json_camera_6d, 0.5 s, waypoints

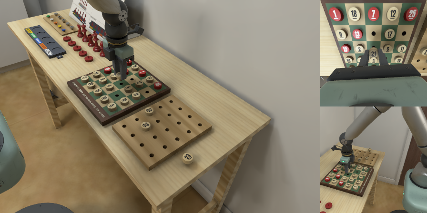R -143 -117 891, -4 74 68, 69 50 -51, 27. Camera 588, 4 -73 -68
{"arm": {"position": [-0.143, -0.117, 0.891], "rotation": [0.718, -0.451, 0.530, 0.695, 0.504, -0.512], "gripper": 0.027}}

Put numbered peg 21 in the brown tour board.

{"arm": {"position": [-0.143, -0.103, 0.905], "rotation": [0.718, -0.452, 0.530, 0.695, 0.505, -0.511], "gripper": 0.000}}
